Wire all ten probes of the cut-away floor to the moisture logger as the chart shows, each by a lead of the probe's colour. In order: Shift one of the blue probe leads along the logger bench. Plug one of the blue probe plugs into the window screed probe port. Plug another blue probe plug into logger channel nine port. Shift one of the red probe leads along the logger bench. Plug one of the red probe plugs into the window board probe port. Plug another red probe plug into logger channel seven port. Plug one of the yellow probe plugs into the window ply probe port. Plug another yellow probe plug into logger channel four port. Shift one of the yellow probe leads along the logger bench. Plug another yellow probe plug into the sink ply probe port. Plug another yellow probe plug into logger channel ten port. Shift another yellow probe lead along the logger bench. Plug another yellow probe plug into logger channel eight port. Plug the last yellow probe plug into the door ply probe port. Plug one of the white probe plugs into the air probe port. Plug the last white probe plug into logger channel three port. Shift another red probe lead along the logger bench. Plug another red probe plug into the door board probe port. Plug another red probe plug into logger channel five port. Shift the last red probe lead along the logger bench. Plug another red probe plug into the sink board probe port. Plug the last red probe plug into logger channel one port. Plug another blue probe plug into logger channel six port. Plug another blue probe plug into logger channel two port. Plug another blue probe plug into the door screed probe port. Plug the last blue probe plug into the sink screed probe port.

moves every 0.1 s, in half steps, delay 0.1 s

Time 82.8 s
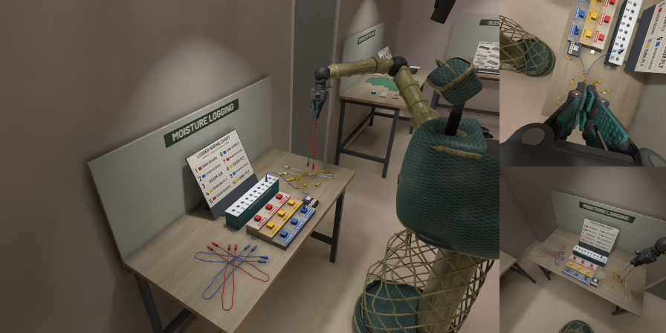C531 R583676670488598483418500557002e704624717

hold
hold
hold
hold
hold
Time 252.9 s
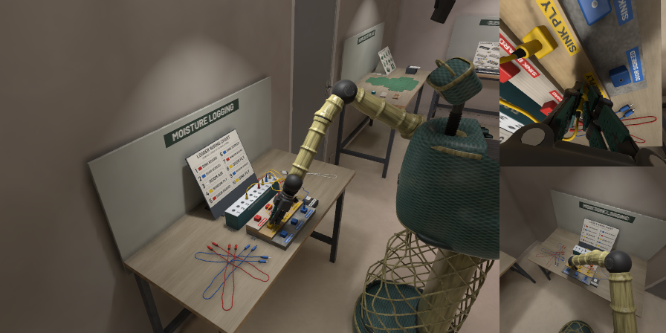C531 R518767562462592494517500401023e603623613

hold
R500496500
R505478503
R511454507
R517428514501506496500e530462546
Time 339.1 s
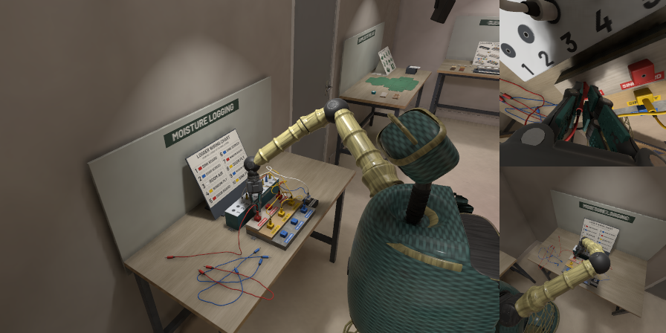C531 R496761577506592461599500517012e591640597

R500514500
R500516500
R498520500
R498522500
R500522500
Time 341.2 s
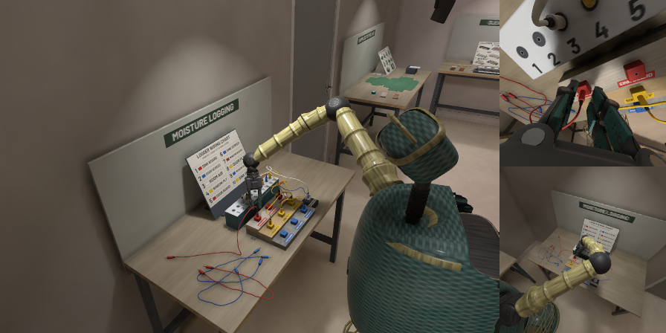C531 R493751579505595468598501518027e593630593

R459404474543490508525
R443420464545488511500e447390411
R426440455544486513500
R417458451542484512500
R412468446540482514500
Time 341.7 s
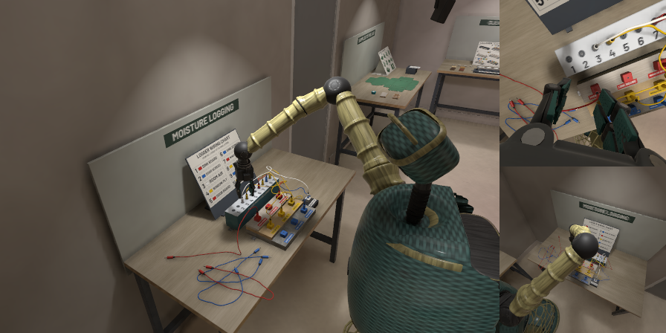C531 R478729572497600508596501529052e577603570

R411476443539480516500
R407480440539478518500
R407486440537478517500
R407492440535476519500
R407498442532472522500
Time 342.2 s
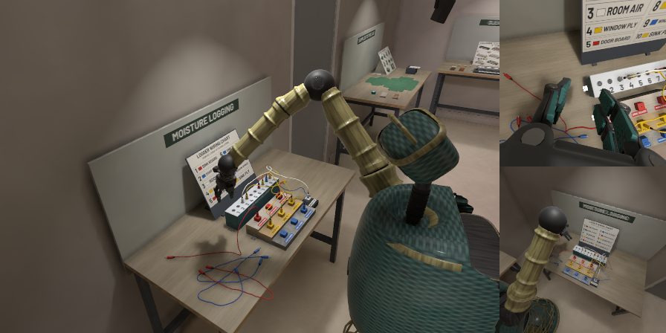C531 R453724557479589540588500548052e552591537

R407502442530470522500
R409510443526468521500
R408520445523466522500
R416536449521466524500
R423546452517466523500e447558514
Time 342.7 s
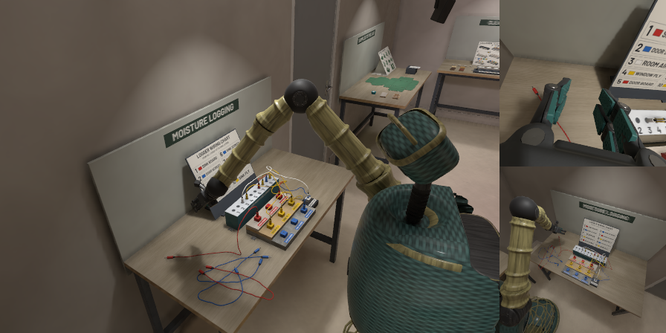C531 R427727543450570550570500571052e532595512

R430556458515464522500
R434566466513460522500
R440578469511458523500
R445586472509456523500
R452594476505452520500e479634620
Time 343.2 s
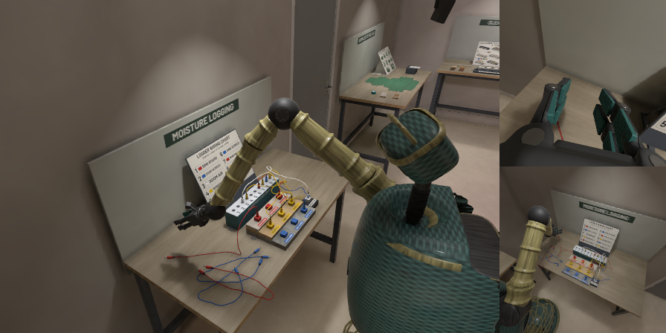C531 R408744532423553535541499591052e521620533

R461598482504452519500e492642619
R472594489502454519500e505644616
R479588495501456515500e517640609
R484572498500462510500e528624597
R490554500498472508500e533612584
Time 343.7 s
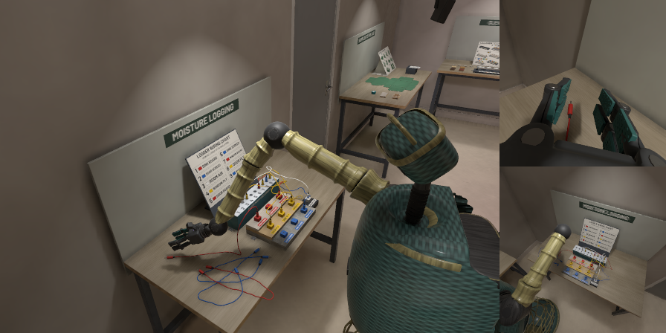C531 R399769527409540501501499600052e522655559

R497530503499482506500e529580560
R501512506e521538534
hold
hold
R487514493500502500472
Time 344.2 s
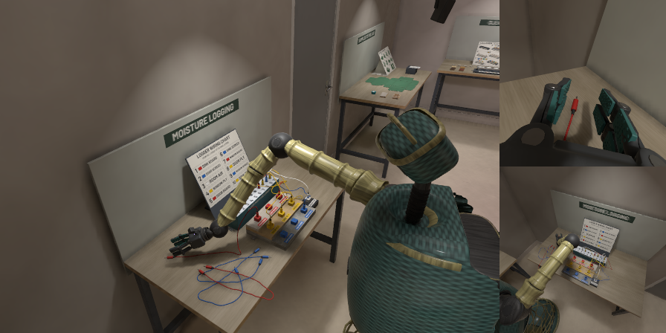C531 R398775527408537491490500599052e526665567

R475530486
R475538486500502500500
R483534492
R493524496500502500500
R498516500
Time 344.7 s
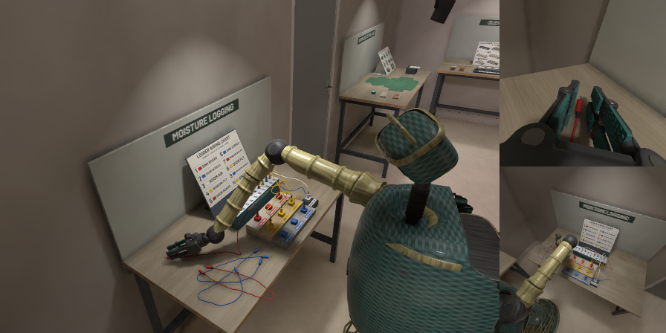C531 R393783525408538492491500600024e521673562

hold
R502504499
hold
R500502500500500500490
R500502500500500500490
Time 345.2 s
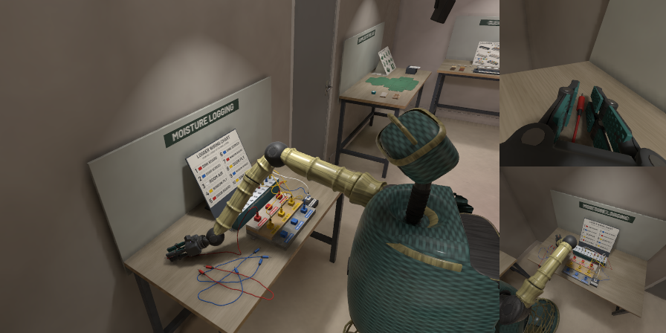C531 R393784525408537492492500600024e521674562

R500502500500500500490
R500502500500500500486
hold
hold
hold
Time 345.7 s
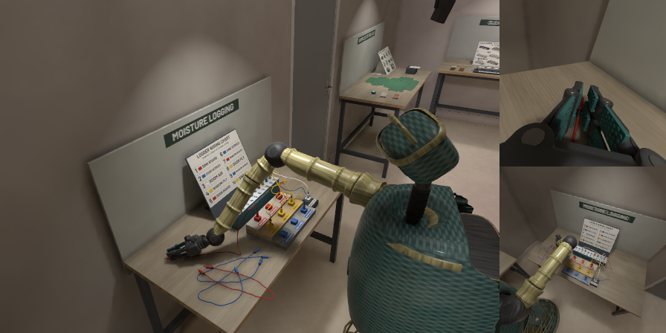C531 R393784525407537492492500600012e521674563

R502502500
R500502498
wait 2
R502480500
R504454501e506454499
R507422506500504498500
R511402507500508498500
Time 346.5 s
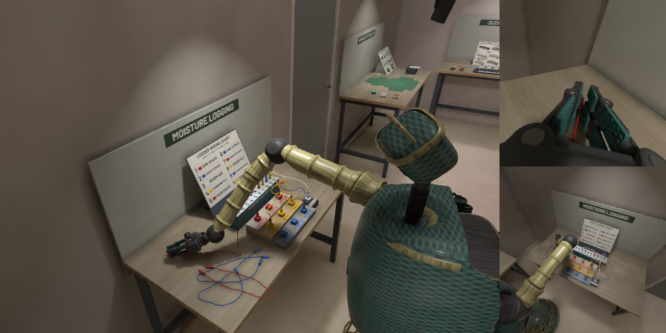C531 R394775526407537493493500600012e522665562

R514396512500510498500e521396491
R517398514501512496500e521390480
R519398517499512494500e525386475
R522400520500512492500
R530402528500514490500
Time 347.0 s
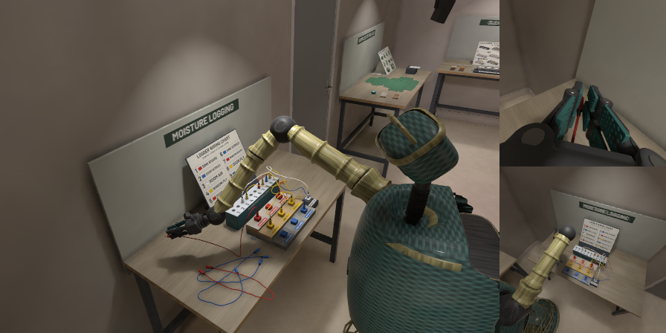C531 R399747530409541503503500600012e529636558

R539410534499514487500
R547422542499512485500e546392462
R557436553500512484500
R565450561498514481500
R570460566497514479500
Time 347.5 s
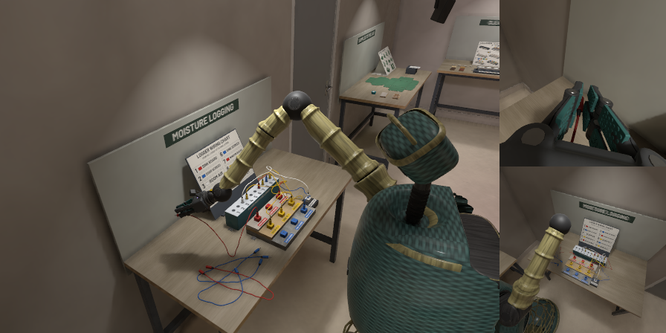C531 R413728543416553513515500599012e543609551

R571470571497512477500e541420450
R571476573496514474500e533424440
R571482571494514472500e524432434
R575488574495514470500e516442428
R576494578493514468500
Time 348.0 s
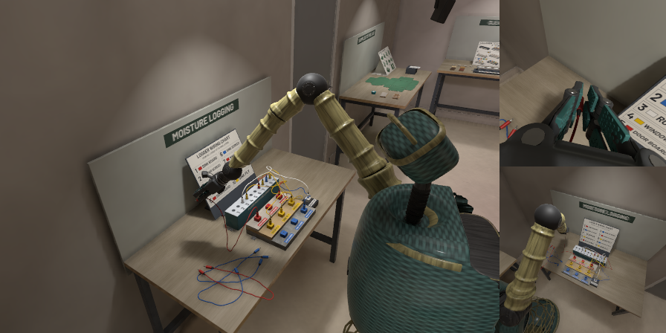C531 R434722563432571519527500596012e552591539

R574498578492514467500
R572500575490514465500
R570504575488512464500e469490435
R570508575489512462500e464504454
R572514577487514460500
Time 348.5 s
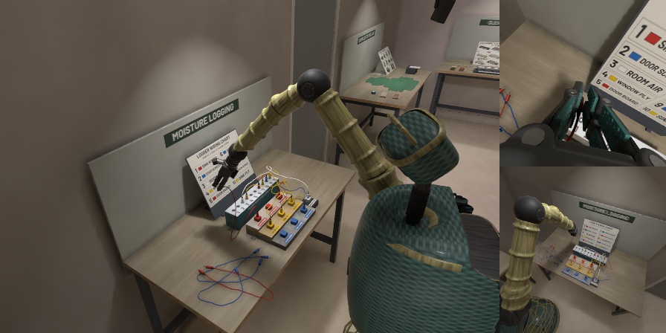C531 R454722583460590516538501592012e548587524

R571518579485514459500
R568522576483512459500
R568530574481512458500
R568538574479512458500e453566542
R565548571477512457500e453580559
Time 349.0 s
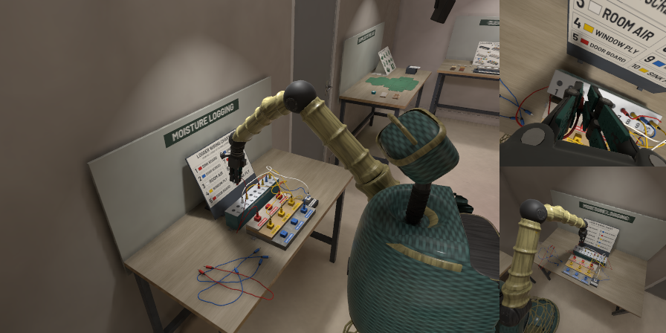C531 R474729603497600501549501587012e536599527

R562556567477510457500e451594564
R549564553479510460500e454600563
R536566538481508467500
R527556525484506473500
R517542514488506481500
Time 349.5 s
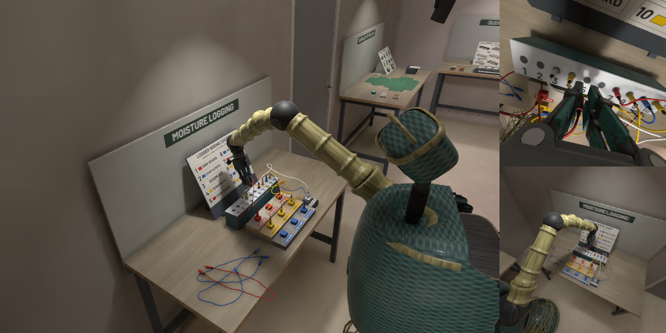C531 R486745616528594480557500582012e525624544

R507522504
R500506498499500498500
hold
hold
R499500498
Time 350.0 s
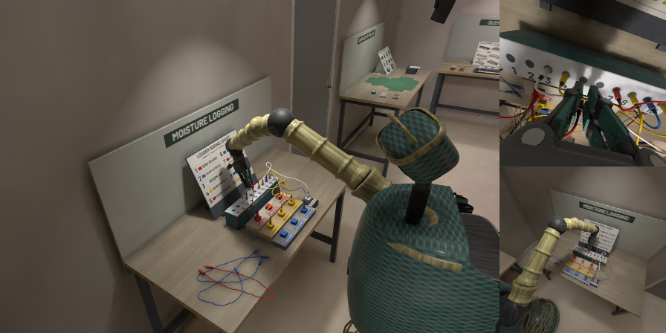C531 R487748617532592477558500582012e524628546

hold
R494506501
R489512502
R487518503
R487522503
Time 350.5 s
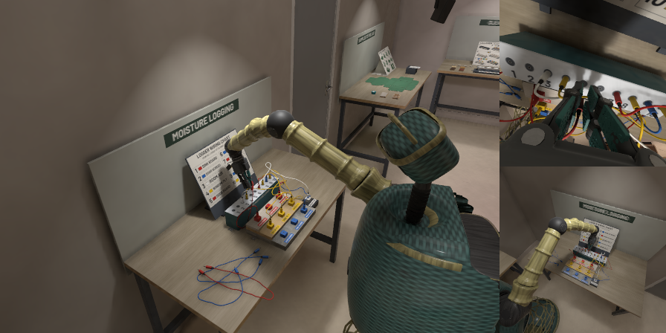C531 R485750617532592477558500582012e522632547

R491522502501500502500
R498516500
R502510499
R500508498
R500508498
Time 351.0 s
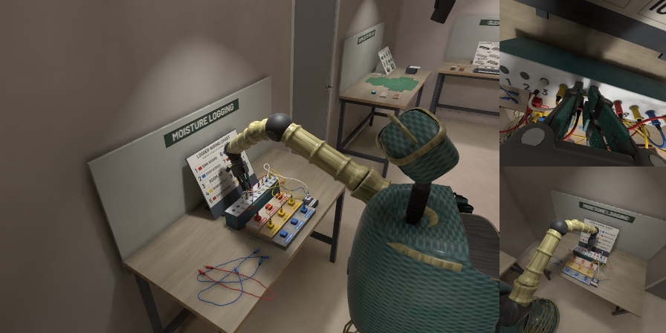C531 R483755617531592478558500582012e522634547

R500508500
R500506500
hold
hold
hold
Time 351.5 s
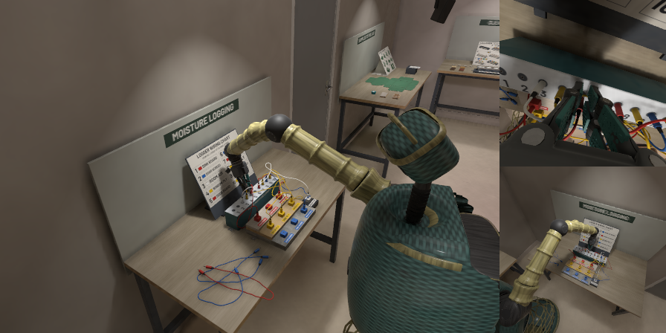C531 R484756618531592478558500582012e521635548

hold
hold
R499502498500500500500
hold
R499504498
R500508498
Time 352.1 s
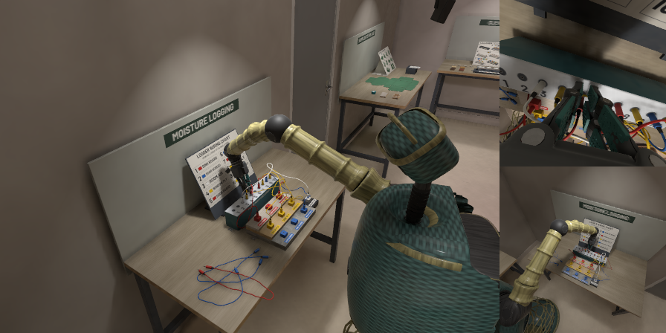C531 R484756618532592478558500582012e521636548

R500512498
R500516498
R499516498
R499518498
R500520498
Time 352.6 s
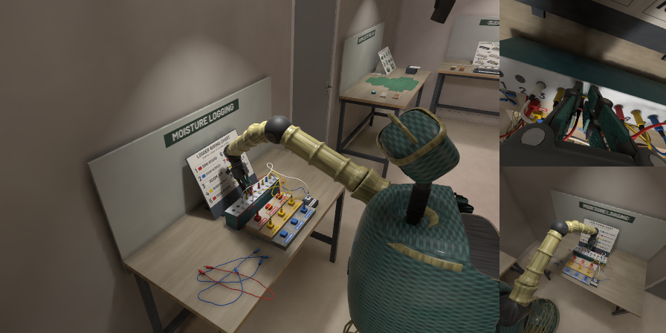C531 R484757618532592477558500582012e520637548

R500524498
R500520498
hold
hold
R500508500
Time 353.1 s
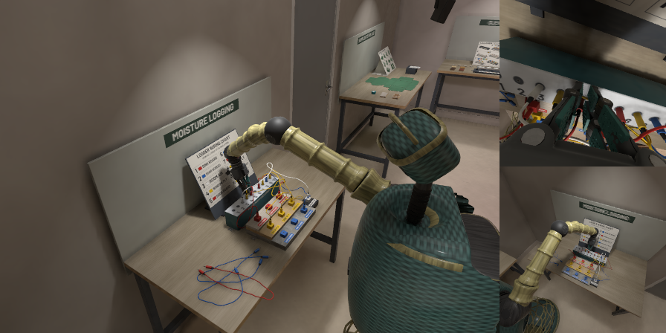C531 R484759617532592477558500582012e520638548

R500500500
R500498500
R498498500502500500515
R500498500
hold
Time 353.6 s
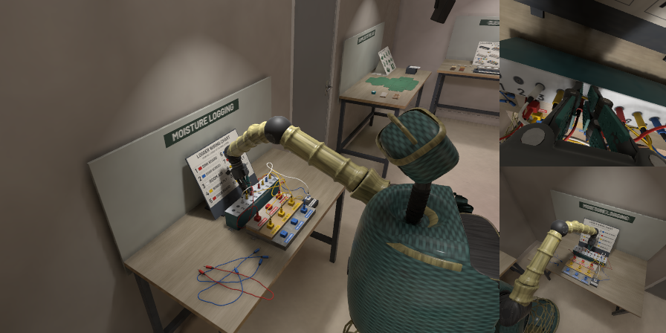C531 R484758618532592478558500582025e520637548

hold
R499496498
R494476499
R490454498500498502500
R489434487501484502500
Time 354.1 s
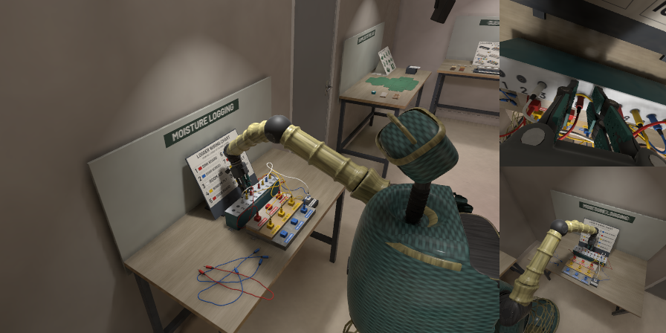C531 R482754618531592478557500582027e521634547

R490424473503468503500
R492426455503456505500e515424448
R499436444502448507525e522416444
R505448437502446507500e522418435
R507458428501446506500e522422433
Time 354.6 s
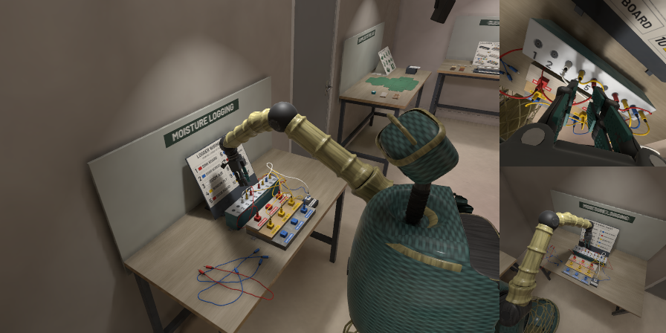C531 R481736606532594494519500598043e525613532

R507470419501446506500e528426437
R510476416501446506500e531430440
R513482415499446506500e536436445
R514486415499446506500e540440452
R516488415497446505500
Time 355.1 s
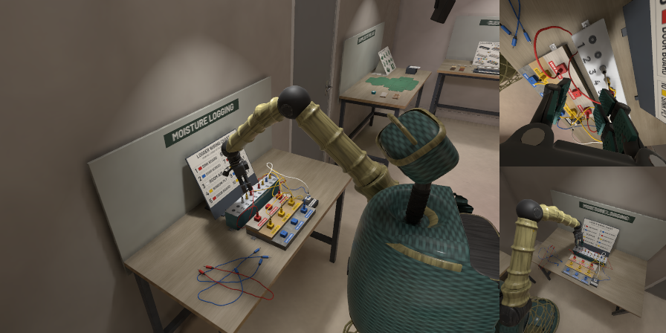C531 R484730583525596509467499594052e534594515

R518488418497446505500
R520490418495448505500
R520492418495448505500
R521494421495446505500e554456490
R521494421495446505500e555460501
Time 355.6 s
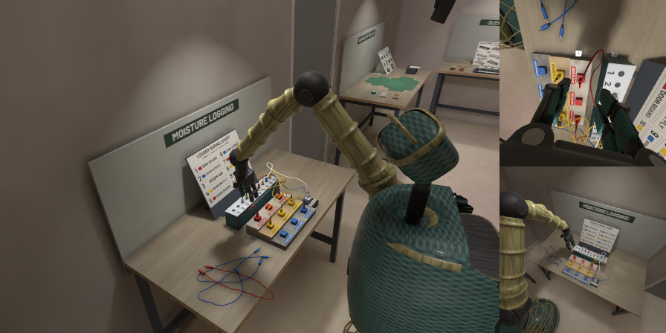C531 R489728561514598516424500565052e547581507

R523494421493446502500
R525496424491446502500
R522496425491446502500
R524496428493446502500
R526496428492446500500e550482524
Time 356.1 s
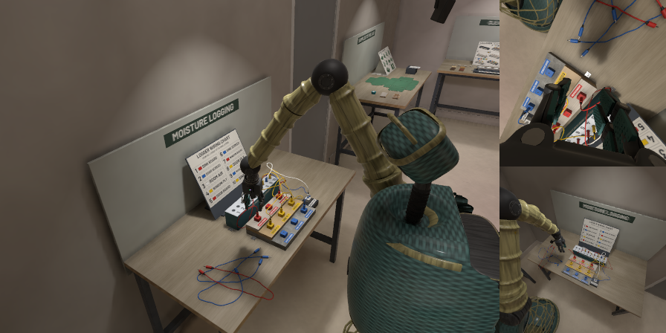C531 R495727540502599515402500518052e561573507

R525498430492448500500e547488536
R522500433492448500500
R522502433492446498500
R522502433492446498500
R522504433493446496500
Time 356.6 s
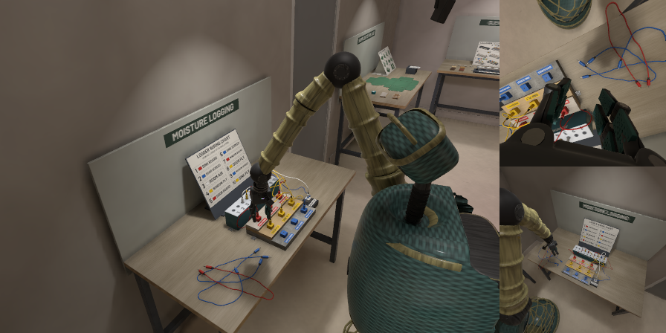C531 R501727521497600508406500467052e571570515

R521508437493446496500e513508546
R521512439493446496500e507514549
R519514441493448494500e498516543
R519516441495446495500e489520538
R516520442495446495500
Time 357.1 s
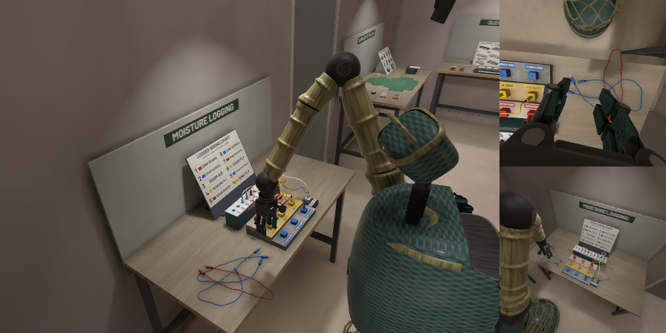C531 R506730504499600502435501424052e572573524

R516524444495446495500
R515528448496446493500
R512530449498446493500
R512534449498448493500e454532513
R510536451498448493500e448536512
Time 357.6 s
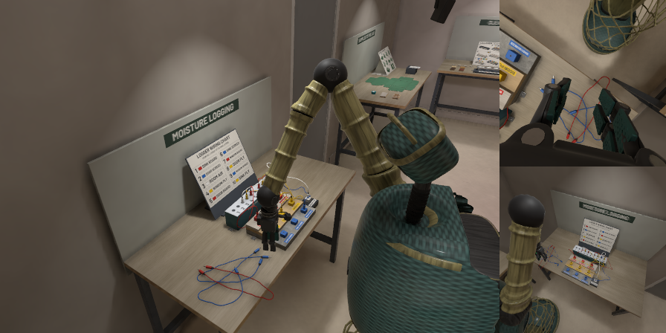C531 R510738489506600500481501402052e561580529

R507540454499446494500e442538502
R506544458499446494500e436538491
R506548458499446494500e434538482
R504550460501446494500e432540475
R503554464503446495500
